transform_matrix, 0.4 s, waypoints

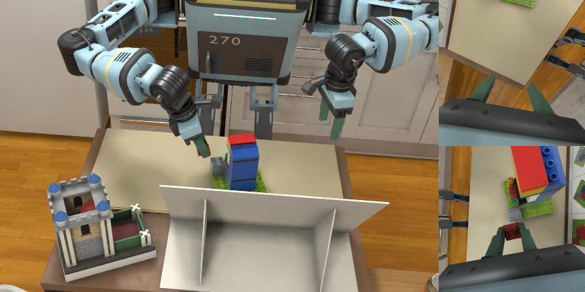R 515 -80 96, -10 38 -92, 97 25 0, 31. L 444 230 139, 1 1 -100, -97 -25 -1, 70. Base. Camera 1503 -28 956, -76 -1 -65, -6 100 5
right matrix: -0.228 0.969 -0.099 0.515 0.890 0.249 0.382 -0.080 0.395 -0.001 -0.919 0.096; gripper: 0.031
left matrix: 0.250 -0.968 0.007 0.444 -0.968 -0.250 0.012 0.230 -0.010 -0.010 -1.000 0.139; gripper: 0.070
base: 0.000 0.000 0.000

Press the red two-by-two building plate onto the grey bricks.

right matrix: -0.241 0.965 -0.100 0.520 0.884 0.261 0.388 -0.049 0.401 0.006 -0.916 0.083; gripper: 0.000
left matrix: 0.250 -0.968 0.007 0.444 -0.968 -0.250 0.012 0.230 -0.009 -0.010 -1.000 0.139
